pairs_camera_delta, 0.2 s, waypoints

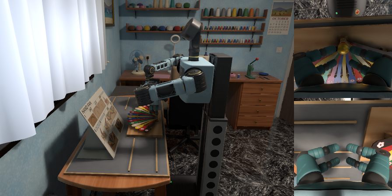R 16 -10 1721, -1 95 32, -3 32 -95, 13, tips 19 -15 109, 19 14 109, -19 15 109, -19 -15 109. L 48 115 1465, 0 94 33, -9 33 -94, 26, tips 19 21 108, 19 -22 109, -19 -22 109, -19 21 109. Base. Camera 662, 1 -95 -32

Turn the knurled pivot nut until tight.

R: position x=+0 y=+0 z=+0 rotation rx=+0.1 ry=+0.0 rz=+0.0 grip=+1 thumb thumb_x=+0 thumb_y=+0 thumb_z=+0 index index_x=+0 index_y=+0 index_z=+0 middle middle_x=+0 middle_y=+0 middle_z=+0 ring ring_x=+0 ring_y=+1 ring_z=+0 | L: position x=+3 y=+4 z=-12 rotation rx=+0.2 ry=-37.3 rz=-12.9 grip=-1 thumb thumb_x=+0 thumb_y=+0 thumb_z=+0 index index_x=+0 index_y=+0 index_z=+0 middle middle_x=+0 middle_y=+0 middle_z=+0 ring ring_x=+0 ring_y=+0 ring_z=+0 | base forward=+0 left=+0 turn_left=+0.0
